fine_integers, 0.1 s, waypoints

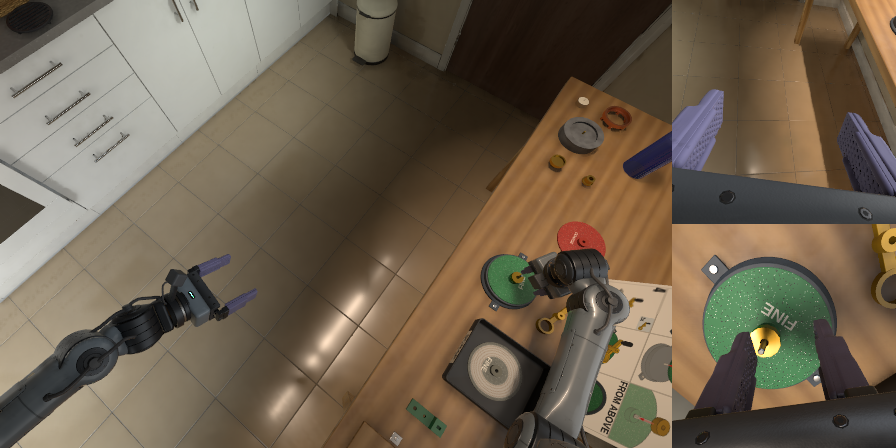R 322 -541 96, 5 -15 -99, -97 -24 -2, 48. L 395 192 219, 47 -73 -50, -83 -56 4, 94. Camera 216 -7 930, 37 -5 -93, -12 -99 0
32175,-54057,9559,23960,-18840,2075,4800,39485,19210,21911,20967,-10826,11782,9400

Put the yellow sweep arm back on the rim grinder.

29366,-56020,9562,23257,-17438,4699,4200,39568,19136,21966,20947,-10850,11782,9400
